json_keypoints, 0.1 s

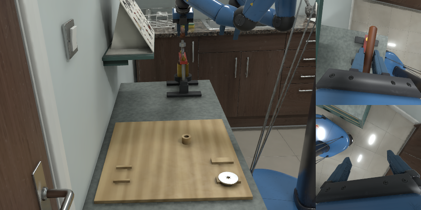R 307 -412 1031, 15 1 -99, 72 -69 11, 94. L 529 -156 1098, 8 -45 -89, -98 -17 0, 25. Base. Camera 335 1395 1408, 19 -89 -40, -98 -19 -4
{"right": {"points": [288.1, -413.0, 1149.4, 265.7, -372.6, 1024.9, 347.6, -451.1, 1036.9]}, "left": {"points": [519.7, -102.1, 1205.1, 507.0, -159.6, 1098.2, 551.1, -151.8, 1098.1]}, "base": [0.0, 0.0, 0.000]}

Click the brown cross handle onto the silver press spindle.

{"right": {"points": [288.2, -412.6, 1149.6, 265.8, -372.3, 1025.0, 347.6, -450.7, 1037.1]}, "left": {"points": [518.5, -102.3, 1203.8, 509.9, -159.0, 1096.8, 545.7, -152.7, 1096.8]}, "base": [0.1, -0.1, 0.000]}
